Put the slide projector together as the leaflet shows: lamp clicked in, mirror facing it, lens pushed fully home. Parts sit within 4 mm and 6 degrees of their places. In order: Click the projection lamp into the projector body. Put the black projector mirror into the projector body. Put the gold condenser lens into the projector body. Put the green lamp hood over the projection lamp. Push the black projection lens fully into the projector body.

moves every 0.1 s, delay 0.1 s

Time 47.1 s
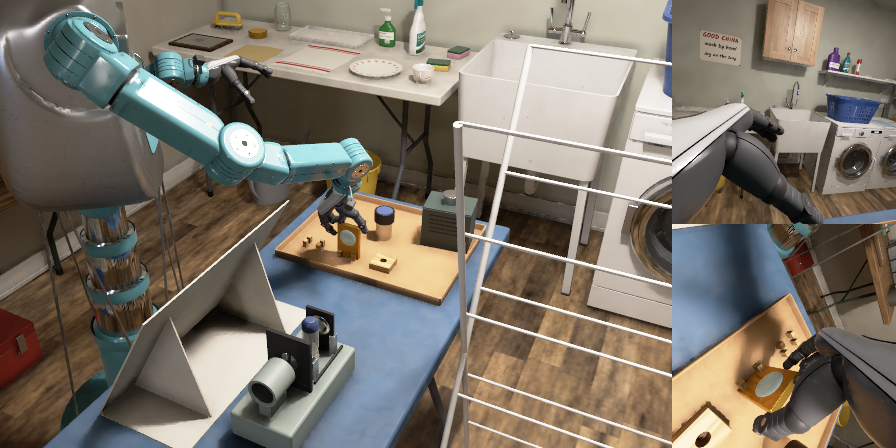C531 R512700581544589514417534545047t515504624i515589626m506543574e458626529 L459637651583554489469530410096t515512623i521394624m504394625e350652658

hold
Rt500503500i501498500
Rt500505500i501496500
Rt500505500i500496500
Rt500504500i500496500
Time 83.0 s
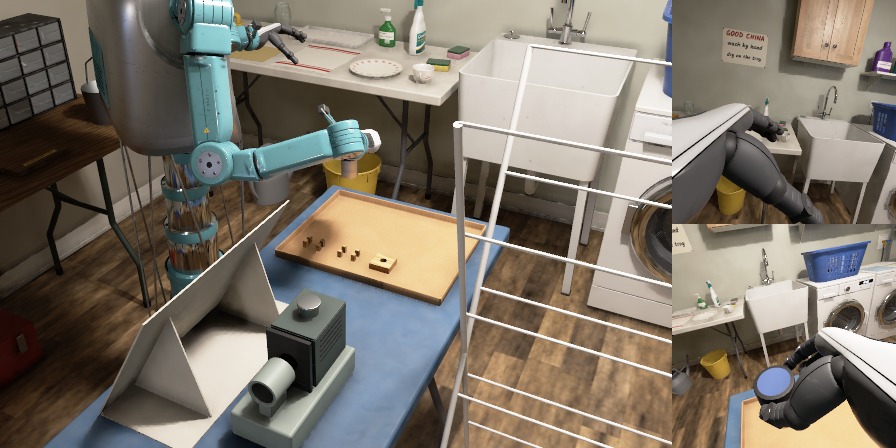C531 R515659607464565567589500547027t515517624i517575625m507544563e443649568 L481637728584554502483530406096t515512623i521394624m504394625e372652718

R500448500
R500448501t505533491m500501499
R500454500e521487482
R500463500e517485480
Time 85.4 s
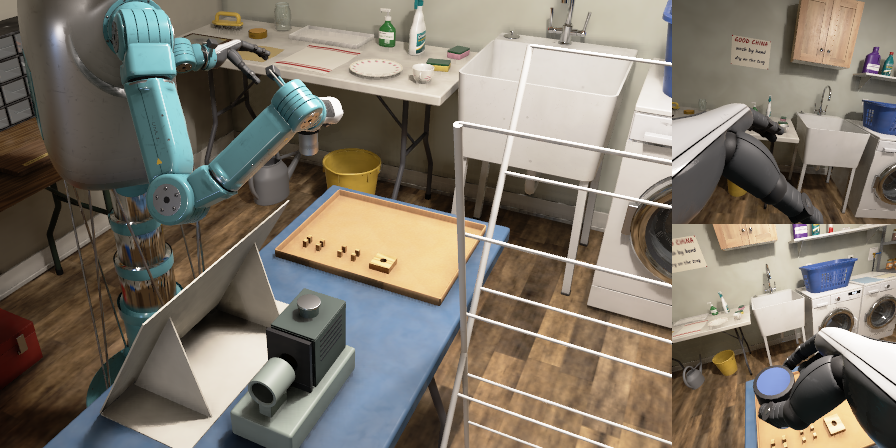C531 R490627565463564567588500548028t516517624i517574625m507545562e431642514 L455637685584554503484530406096t515512623i521394624m504394625e347652673

B444461503
B443459502
B442458502
B441458503
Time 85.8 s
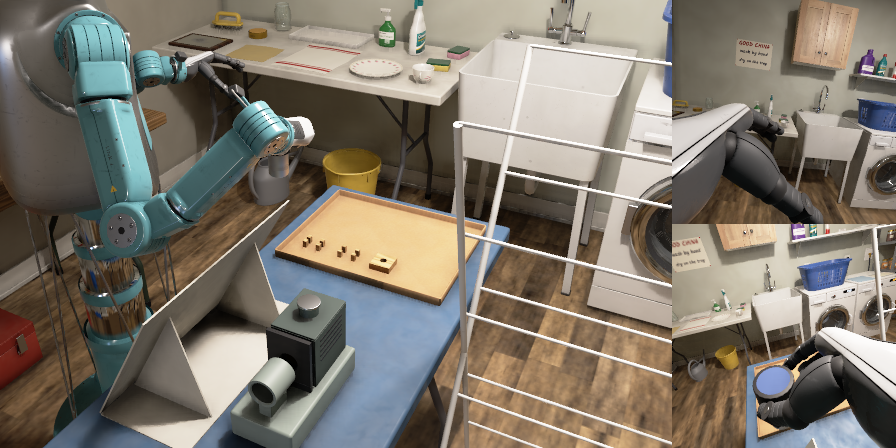C531 R476627539463564567587500549028t518517624i517574625m507545562e418642488 L440637659584554503485530406096t515512623i521394624m504394625e332652647

B441458503
B441457503
B441457503
B441458503
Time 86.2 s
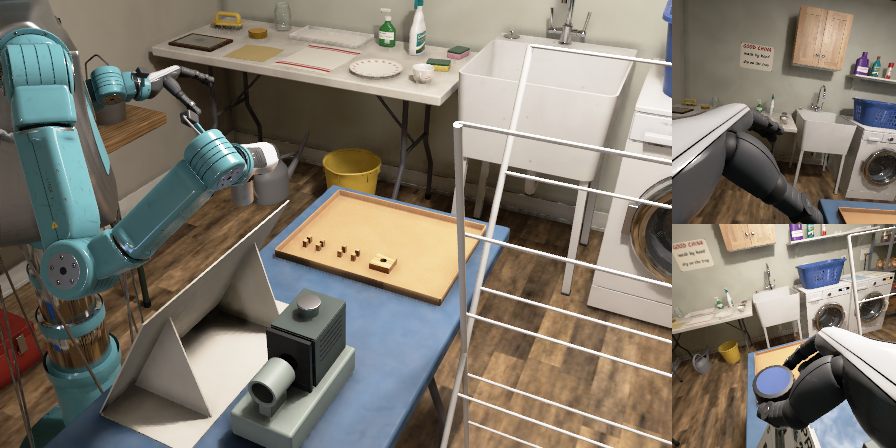C531 R461627512462564567587500549028t518517624i517574625m507545562e403642460 L424637632584554504485530406096t515512623i521394624m504394625e316652618

B442459502
R500499501 B443460502
B445461502
B448462503
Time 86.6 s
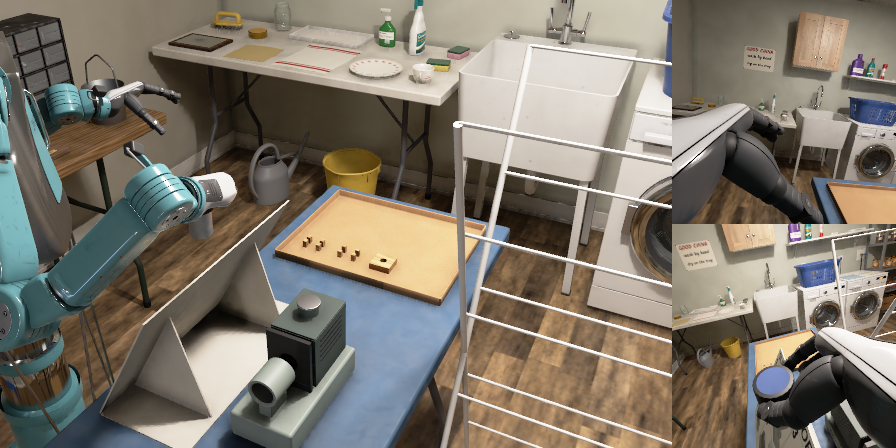C531 R447627485462564566587500550028t518517624i517574625m507545562e389642433 L409637604584554505486530406096t515512623i521394624m504394625e301652590

B450464503
B452466502
B455468502
B458470502
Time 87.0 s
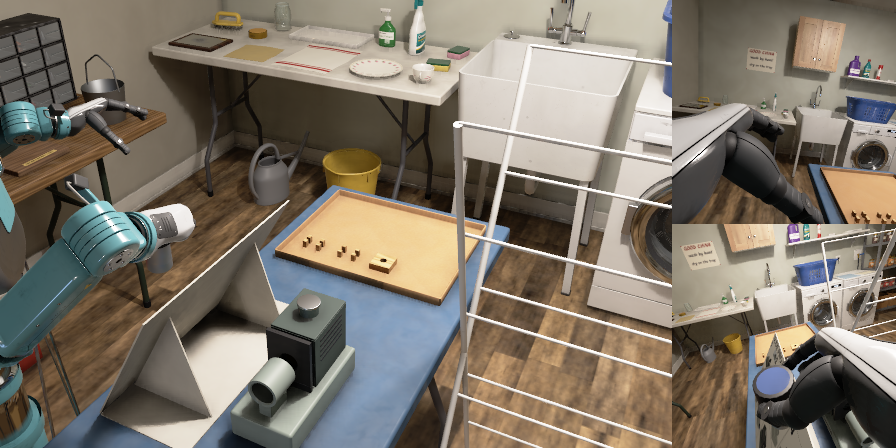C531 R434627461461564566586500551028t518517624i517574625m507545562e377642409 L396637580584554505487530405096t515512623i521394624m504394625e287652565

B462473502
B466475501
B469478501
B473481501
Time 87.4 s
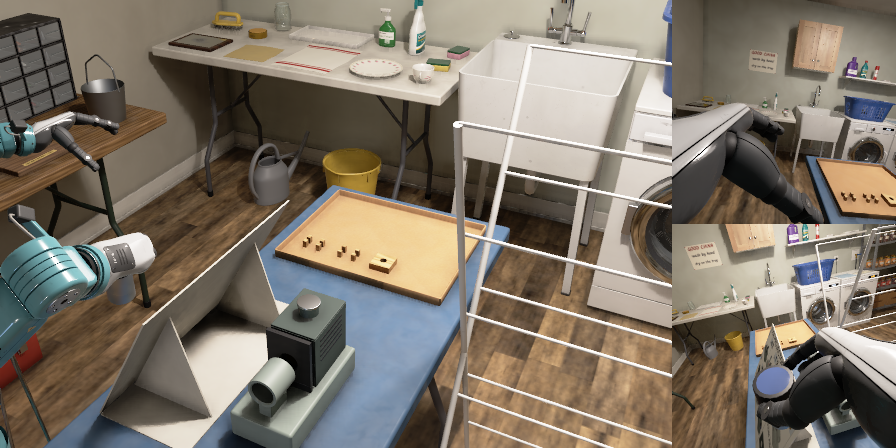C531 R425627443461564566586500551028t518517624i517574625m507545562e368642390 L386637562584554506487530405096t515512623i521394624m504394625e278652546

Rt502533490 B478484501
B482487501
B486490501
B491494501
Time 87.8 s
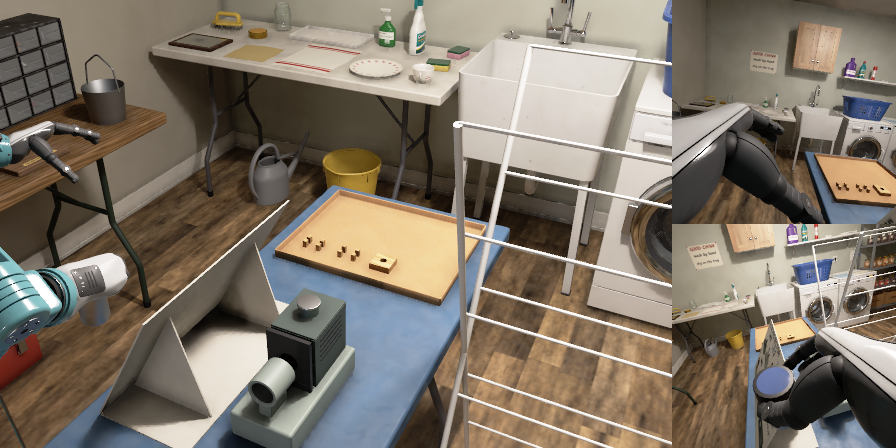C531 R419627432461564566586500551028t517517624i517575625m507545562e363642379 L380637551584554506488530405096t515512623i521394624m504394625e272652535

B495497500
hold
hold
hold
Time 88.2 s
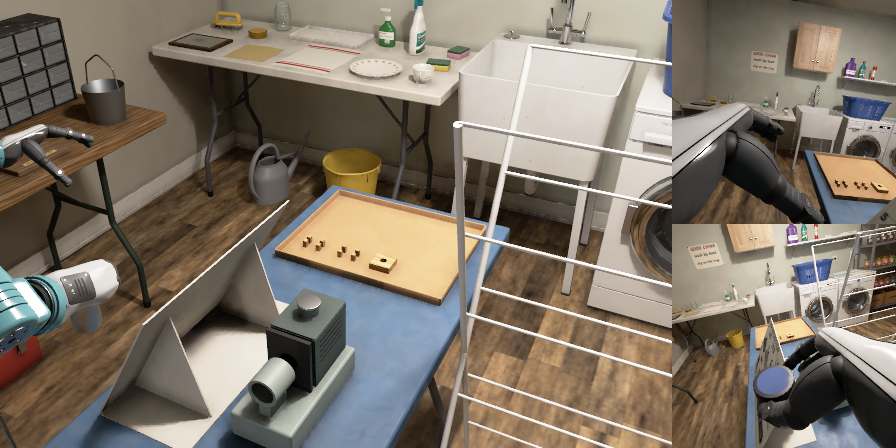C531 R418627430461564566586500551027t517517624i517575625m507545562e361642376 L378637548584554506488530405096t515512623i521394624m504394625e270652532

hold
hold
R502500500499497497500
R505501500498494494500
R508505500497491491500
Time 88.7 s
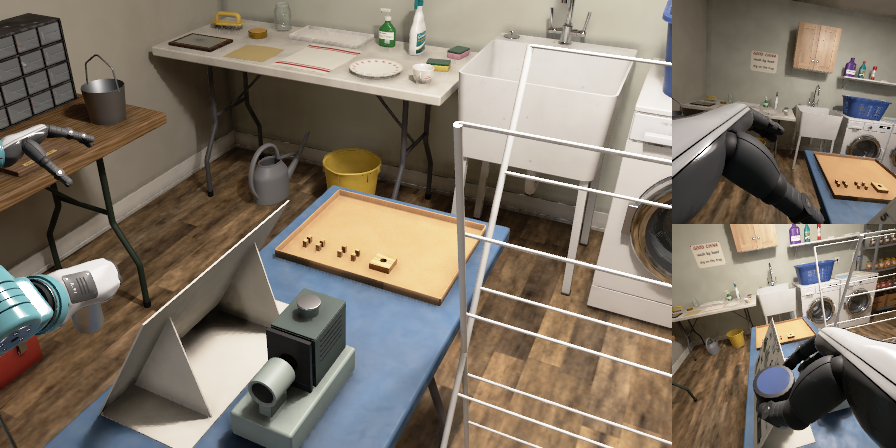C531 R419627430461566564584498554027t517517624i517575625m507545562e362642376 L378637548584554506488530405096t515512623i521394624m504394625e270652532

R509509499497489488500
R510511499496487487500
R511512500496487486500
R512512500496487486500
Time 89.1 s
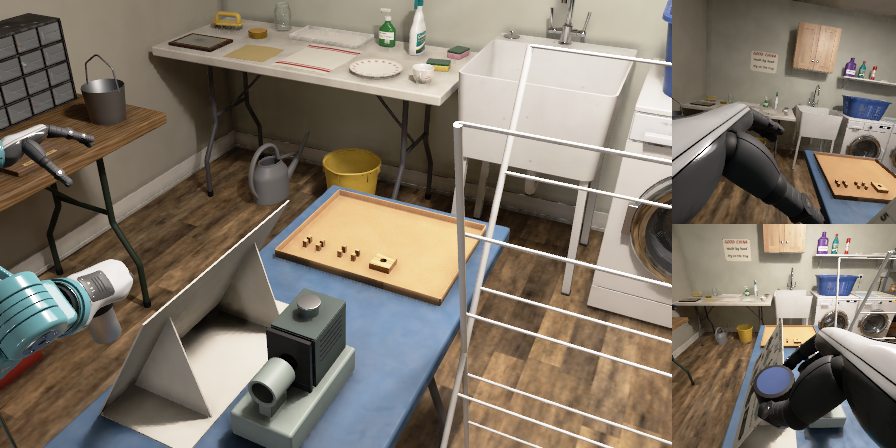C531 R423632429462575554573488567027t517517624i517575625m507545562e366640376 L378637548584554506488530405096t515512623i521394624m504394625e270652532

R512512499496487486500
R512512499495486486500
R511512499495486486500
R511511499495487486500
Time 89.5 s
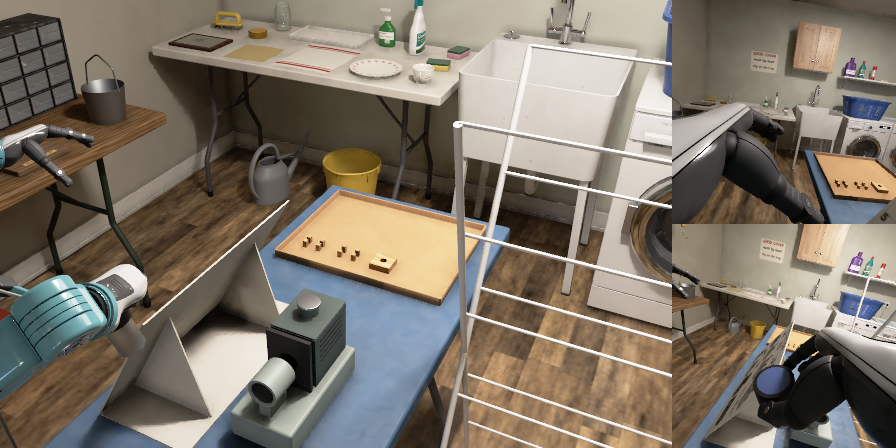C531 R428638428469586542555480581027t517517624i517575625m507545562e371638376 L378637548584554506488530405096t515512623i521394624m504394625e270652532

R511512499496487486500
R511512499496487486500
R511512500495486486500
R511512500495486486500
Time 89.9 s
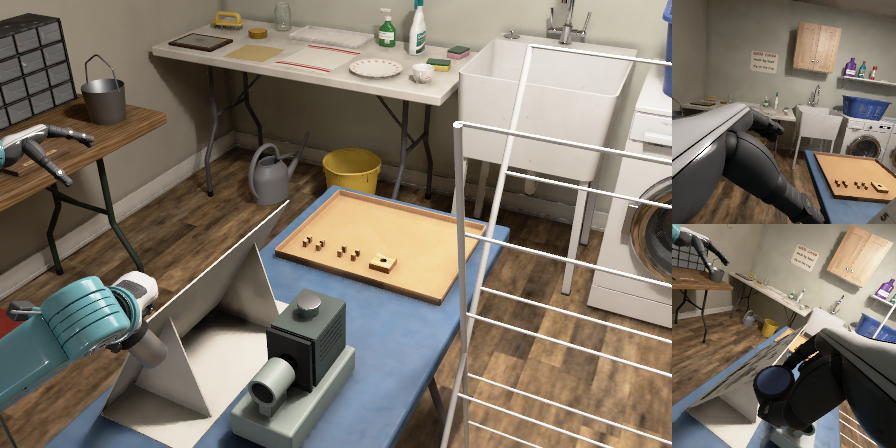C531 R433643427480593531533477591027t517517624i517575625m507545562e375636376 L378637548584554506488530405096t515512623i521394624m504394625e270652532

R511512499495487486500
R510512499495487486500
R510512499495487486500
R510513499495487486500
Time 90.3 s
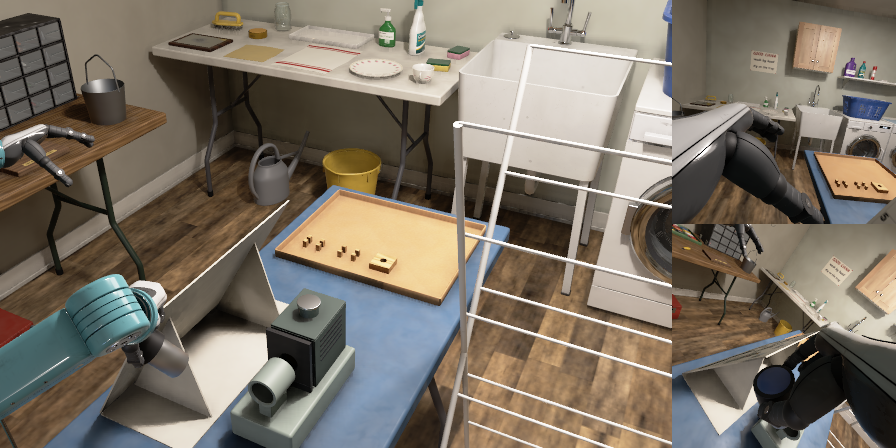C531 R438649427494598521510479597027t517517624i517575625m507545562e379634376 L378637548584554506488530405096t515512623i521394624m504394625e270652532

R510513499495486486500
R510513499495486486500
R509514499495486486500
R509514499495487486500
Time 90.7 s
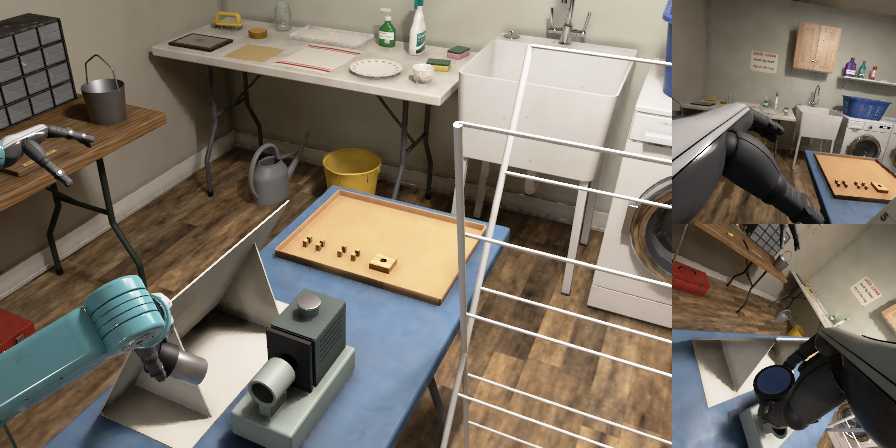C531 R443654426511598514487487598027t517517624i517575625m507545562e381633376 L378637548584554506488530405096t515512623i521394624m504394625e270652532

R509514498495487486500
R508514498495487486500
R508515499495486487500
R508515499495486487500
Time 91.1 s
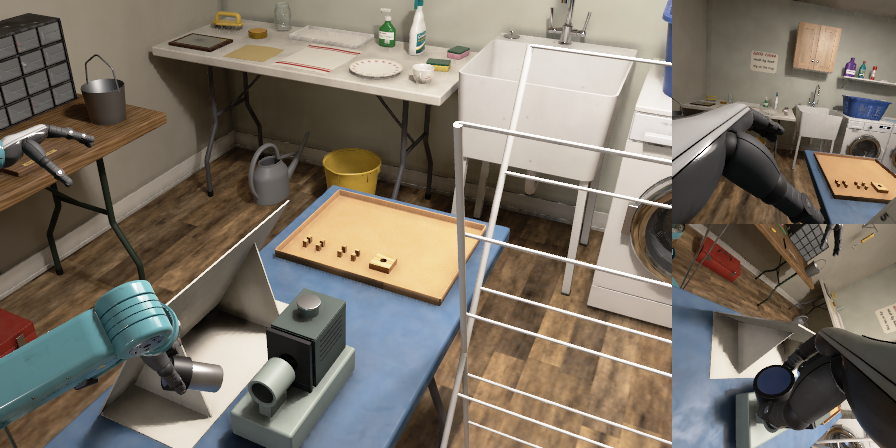C531 R447661425528595511466499594027t517517624i517575625m507545562e382632376 L378637548584554506488530405096t515512623i521394624m504394625e270652532

R508515498495487486500
R507516498495487486500
R507516498495486486500
R507516499494486486500
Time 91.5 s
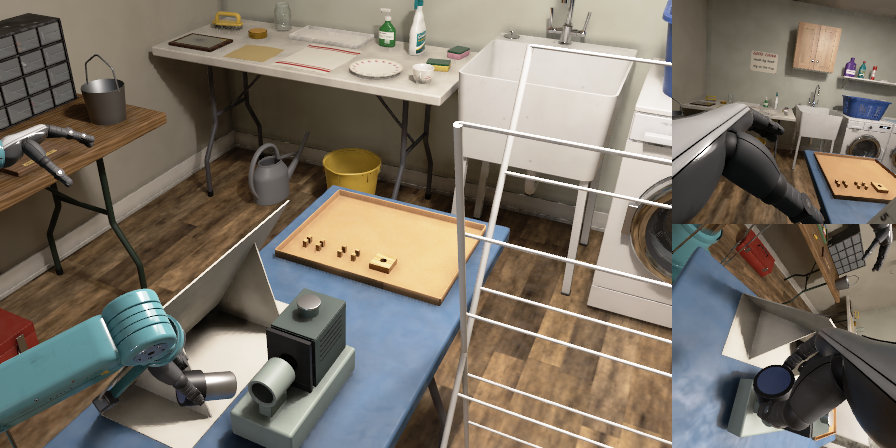C531 R451667424544589511450514585027t517517624i517575625m507545562e381632376 L378637548584554506488530405096t515512623i521394624m504394625e270652532

R507516499494487487500
R506517498495487487500
R506517498495487486500e494505501
R505517498495486486500
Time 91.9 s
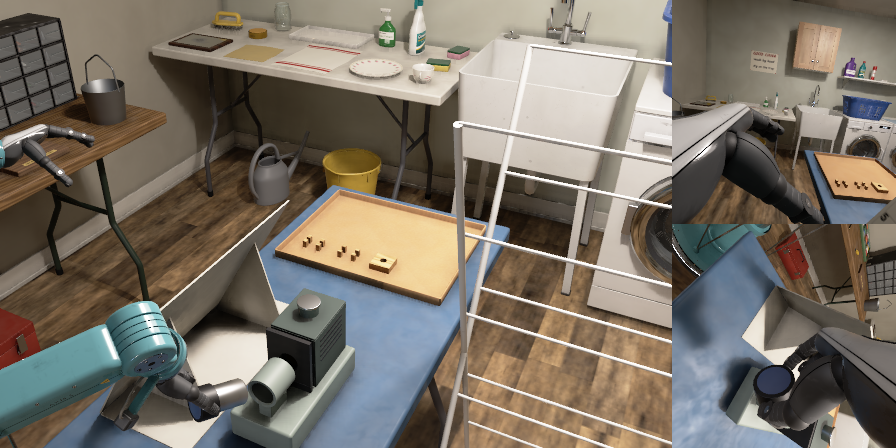C531 R455674424558580514438532572027t517517624i517575625m507545562e380633375 L378637548584554506488530405096t515512623i521394624m504394625e270652532

R505517498494486486500
R505518498494487487500
R504518498494487487500
R504519498494487486500
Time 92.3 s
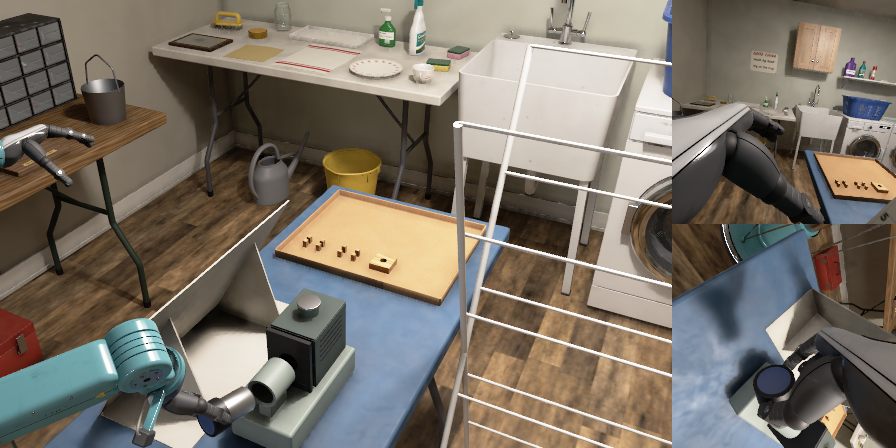C531 R457681423569570520433550556027t517517624i517575625m507545562e378634375 L378637548584554506488530405096t515512623i521394624m504394625e270652532

R504518499495487486500
R505517501495487488500
R506515504495489490500
R508509509497493492500
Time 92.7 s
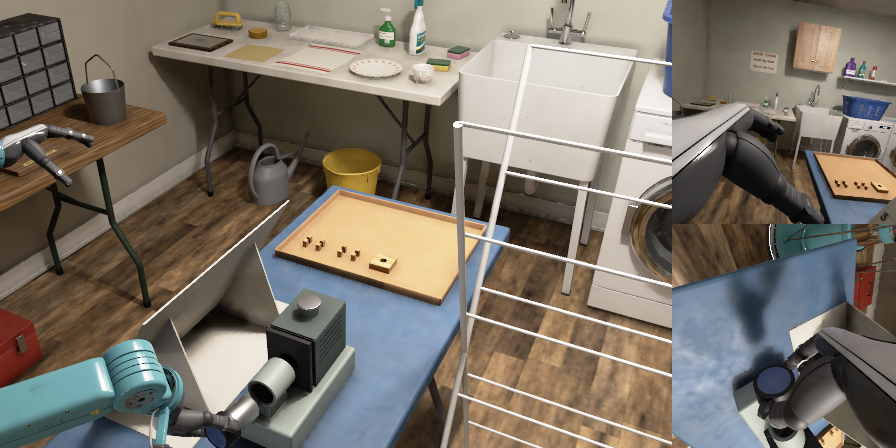C531 R460688424576558529435566538027t517518624i517575625m507545562e376635375 L378637548584554506488530405096t515512623i521394624m504394625e270652532

R507505512499496496500
R505501508499498498500
R502500503
Rt501532491
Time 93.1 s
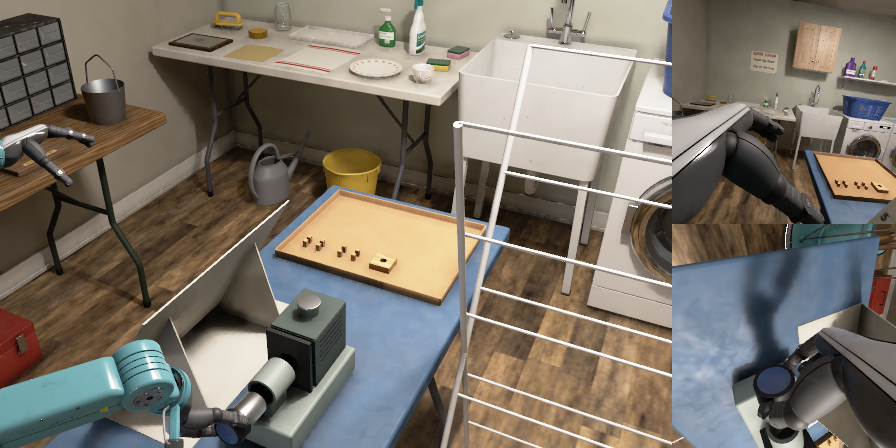C531 R462690427577555532437570533027t517518624i517575625m507545562e377636378 L378637548584554506488530405096t515512623i521394624m504394625e270652532

hold
hold
R501499500502499500500
R503499500504497499500
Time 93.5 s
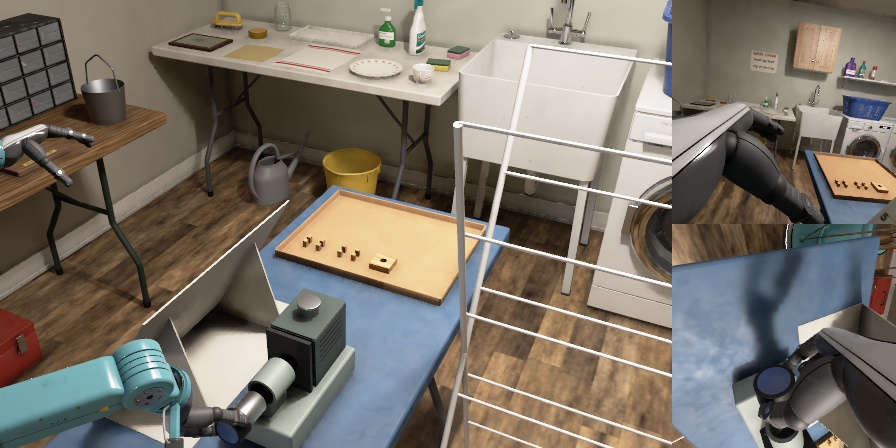C531 R462690427577554532437570533027t517518624i517575625m507545562e377636378 L378637548584554506488530405096t515512623i521394624m504394625e270652532

R504498501504497498500
R503499503
R502499505
R502500506
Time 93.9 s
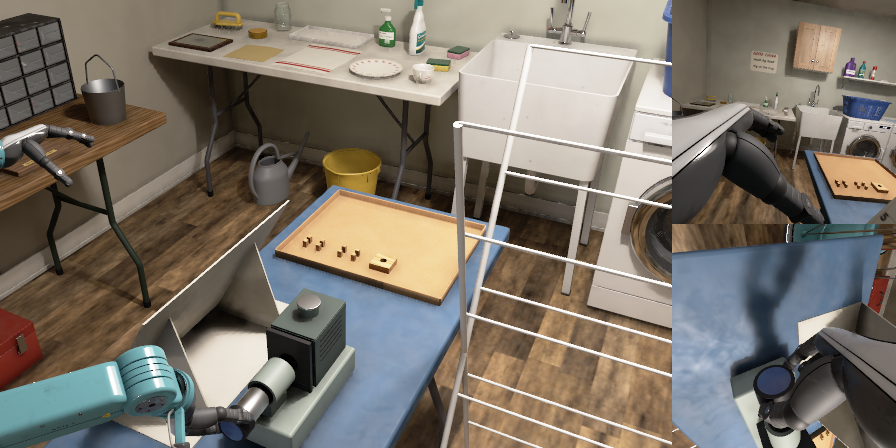C531 R464690428577552537437570534027t516518624i517575625m507545562e378636378 L378637548584554506488530405096t515512623i521394624m504394625e270652532

R502500505
R503500505
R503500505
R503500505
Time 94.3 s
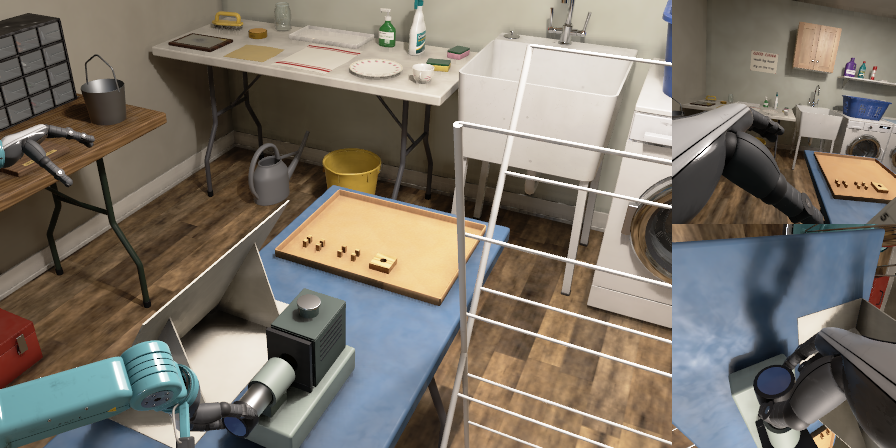C531 R465690431577552537437570534027t516518624i517575625m507545562e379637380 L378637548584554506488530405096t515512623i521394624m504394625e270652532

R502500505
R502499505
R502499505
R503500505
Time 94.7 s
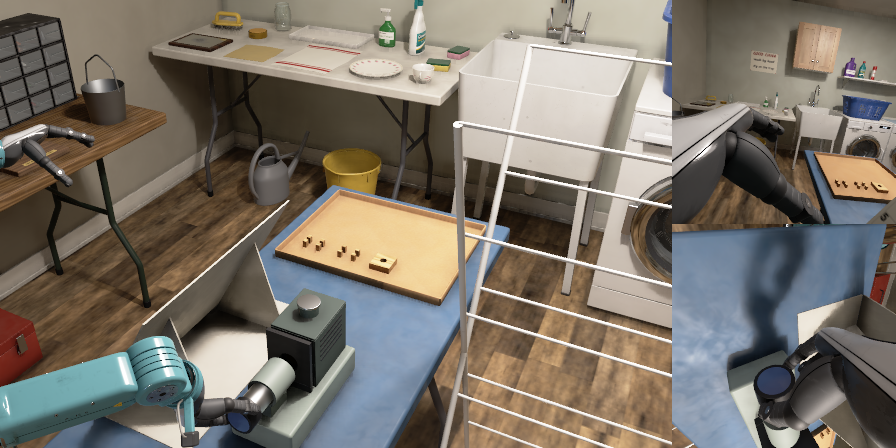C531 R466690433577552537437570534027t516518624i517575625m507545562e380637382 L378637548584554506488530405096t515512623i521394624m504394625e270652532

R503500505
R503499505
R502499506
R502500506
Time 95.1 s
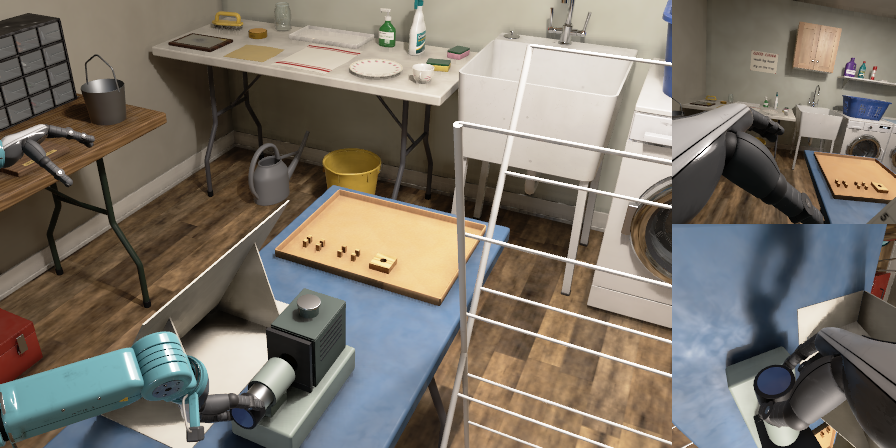C531 R467690435577552537437570534027t516518624i517575625m507545562e382637384 L378637548584554506488530405096t515512623i521394624m504394625e270652532

R502500505
R503500505
R503499505
R503499505
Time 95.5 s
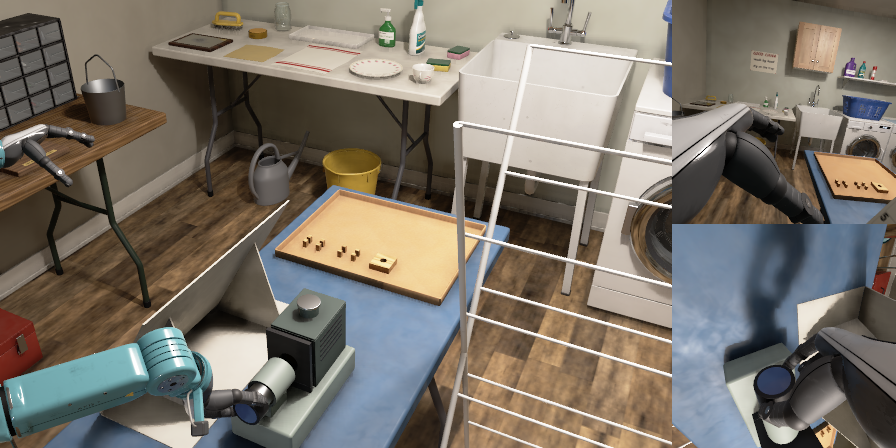C531 R469690437577552537437570534027t516518624i517575625m507545562e383637385 L378637548584554506488530405096t515512623i521394624m504394625e270652532

R502500505
R502500505
R502500505t503532491
R503499505
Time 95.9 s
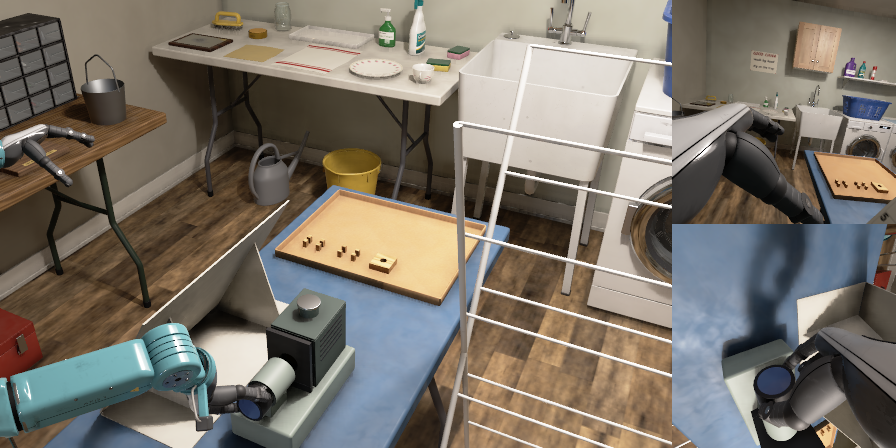C531 R470690439577552537437570534027t516518624i517575625m507545562e384637387 L378637548584554506488530405096t515512623i521394624m504394625e270652532

R503499505
R503499505
R502500505
R503500506
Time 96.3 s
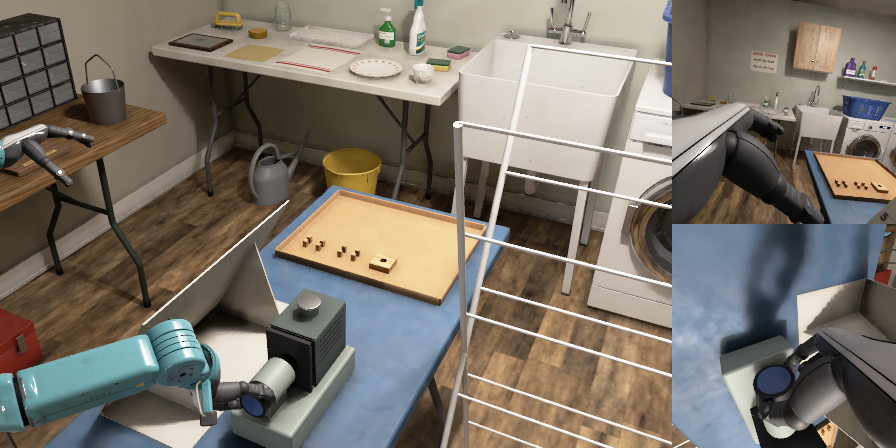C531 R471690441577552536437570534027t518517624i517575625m507545562e386637389 L378637548584554506488530405096t515512623i521394624m504394625e270652532

R504500507
R500500500500500500500
hold
hold
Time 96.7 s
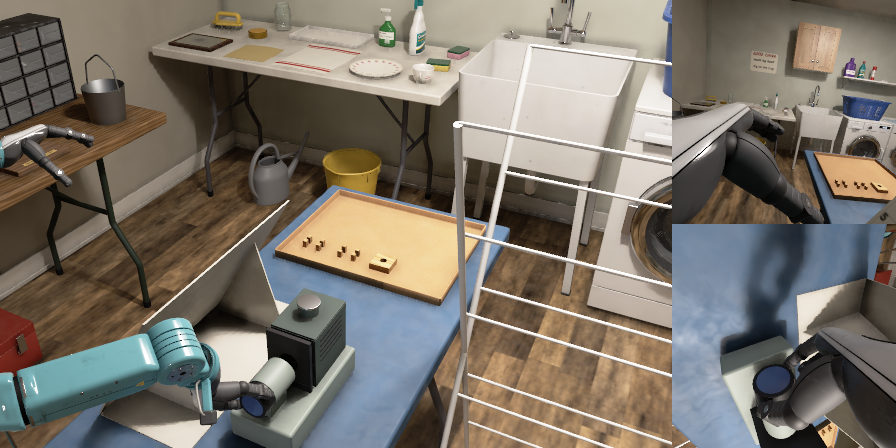C531 R471690441577552536437570534027t518517624i517575626m507545562e386637389 L378637548584554506488530405096t515512623i521394624m504394625e270652532

hold
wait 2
R501499502501500499500t501526494i502473493
Rt500510498i500489498
Rt500499500i500501500
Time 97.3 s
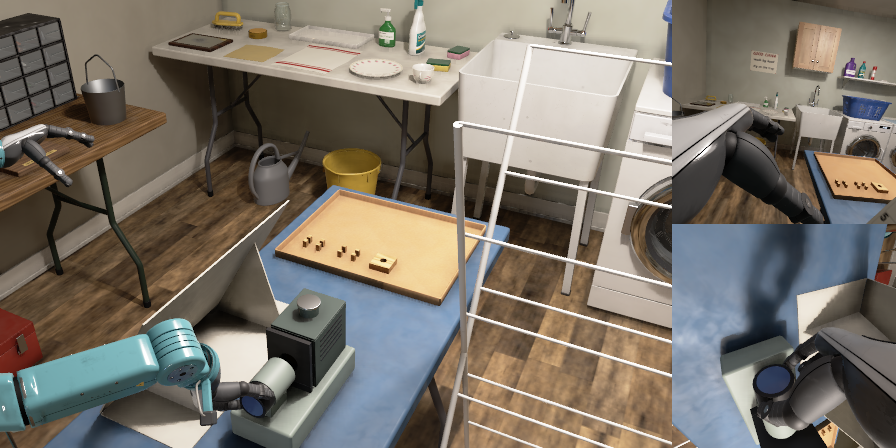C531 R471690441577552536437570534028t518517624i518575626m507545562e386637389 L378637548584554506488530405096t515512623i521394624m504394625e270652532

Rt500499500
Rt500498500i500501500
R500500500t500498500i500501500
Rt499494500i500504500m500500501
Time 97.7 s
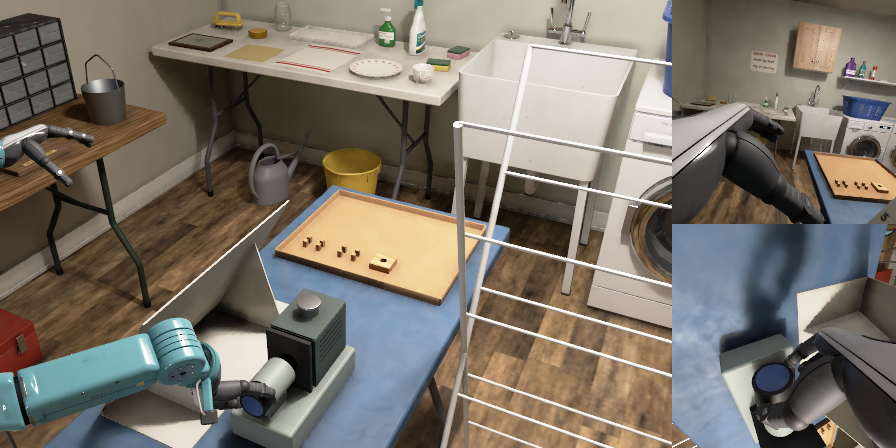C531 R471690441578551537437570534031t518515624i517578626m507545562e386637389 L378637548584554506488530405096t515512623i521394624m504394625e270652532

Rt498491500i499511500m500499505
Ri498510500m500498507
Rt498496500i498504500m500498508
R499500499t498499500m500500506
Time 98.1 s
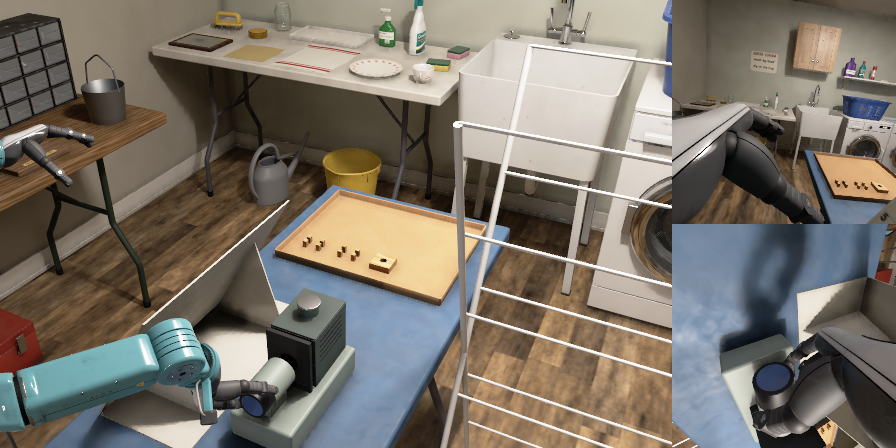C531 R471690441578551537438570534044t517507624i516588626m507544568e386637389 L378637548584554506488530405096t515512623i521394624m504394625e270652532

R496500493500499500500m500500504
R492498487
R486492481m500500502
R480485477
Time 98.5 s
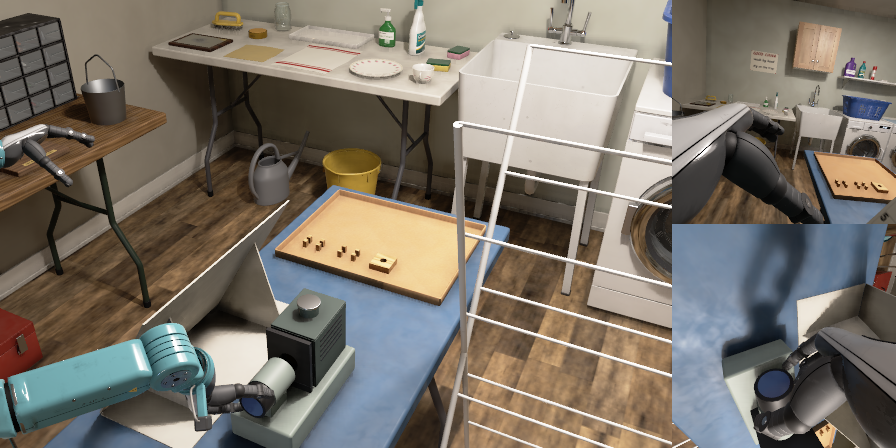C531 R468689438577551537437570534044t515506624i515587626m506543573e384637386 L378637548584554506488530405096t515512623i521394624m504394625e270652532

R476476477
R474469479
R473466481e480487468
R474467483e481487472
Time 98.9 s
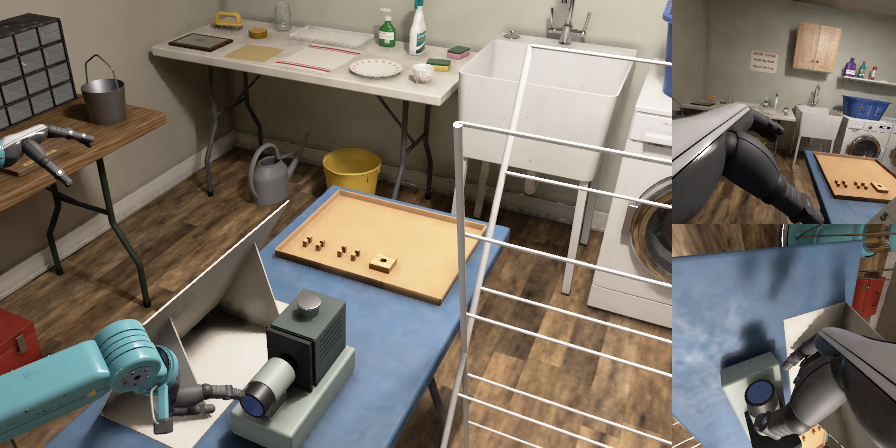C531 R458678428578551537437570534044t515506624i515587626m506543574e376633373 L378637548584554506488530405096t515512623i521394624m504394625e270652532

R478472486
R484478489
R491488493
R497496498
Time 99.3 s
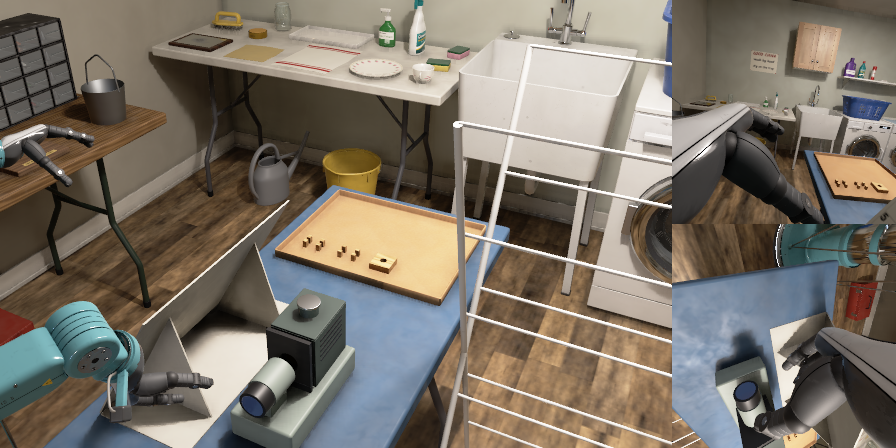C531 R450668423577551537437570534044t515506624i515587626m506543574e369628363 L378637548584554506488530405096t515512623i521394624m504394625e270652532

hold
hold
hold
hold
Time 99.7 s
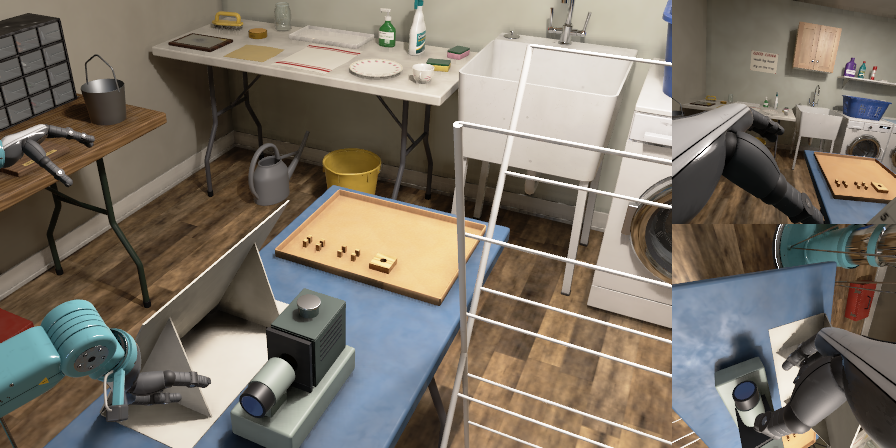C531 R449667423577551537437570534044t515506624i515587626m506543574e369628362 L378637548584554506488530405096t515512623i521394624m504394625e270652532

hold
hold
hold
hold
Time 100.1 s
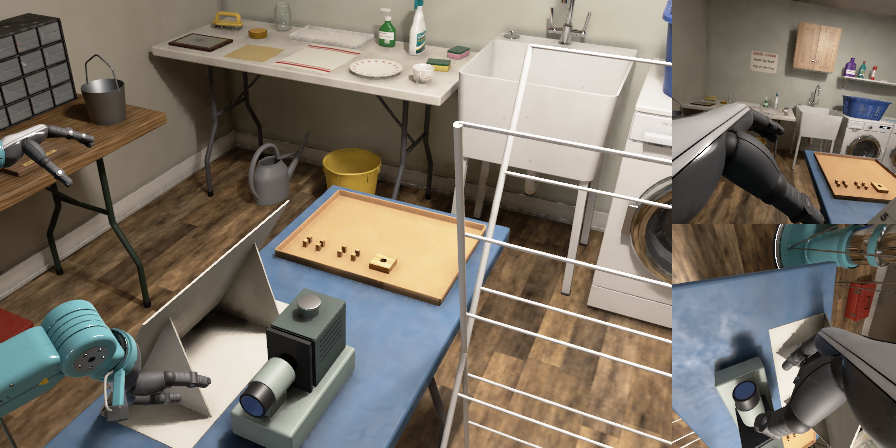C531 R449667423577551537437570534044t515506624i515587626m506543574e369628362 L378637548584554506488530405096t515512623i521394624m504394625e270652532

hold
